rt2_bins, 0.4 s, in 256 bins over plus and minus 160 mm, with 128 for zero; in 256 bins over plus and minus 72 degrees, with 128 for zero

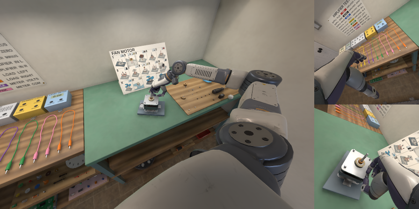R 513 -338 79, -2 10 -99, 71 70 6, 4, tips 17 33 106, 18 61 108, 6 43 72, -10 41 64, -22 39 57. L 380 400 304, 0 0 -100, -100 0 0, 96, tips 15 12 123, 21 -106 124, 4 -106 125, -13 -107 122, -28 -104 102. Base. Camera 114 -47 529, 55 -40 -73, -59 -81 0

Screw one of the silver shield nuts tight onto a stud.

0 127 129 128 128 126 150 244 128 128 129 128 128 128 128 128 129 128 128 129 129 128 129 128 128 128 128 128 128 0 128 128 128 128 128 128 128 128 128 128 128 128 128 128 128 128 128 128
